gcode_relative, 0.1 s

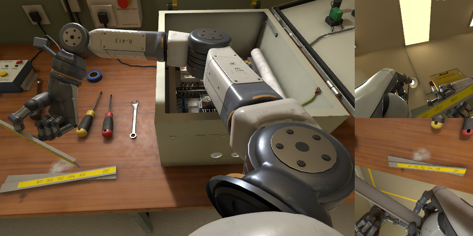R 452 3 961, -24 97 -1, -1 -1 -100, 11, tips 17 28 107, 18 64 108, 6 45 63, -10 43 56, -22 42 51. L 461 100 967, 22 -97 0, -1 0 -100, 72, tips 15 12 123, 16 -104 124, 5 -46 84, -11 -41 83, -22 -42 88. Camera 91 -55 1281, 42 -45 -79, -74 -68 0

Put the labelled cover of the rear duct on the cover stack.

T1 G91 G1 X0.0 Y0.0 Z0.0 A0.0 B0.0 C0.0 S0.0
T2 G91 G1 X0.0 Y0.0 Z0.0 A0.0 B0.0 C0.0 S71.3
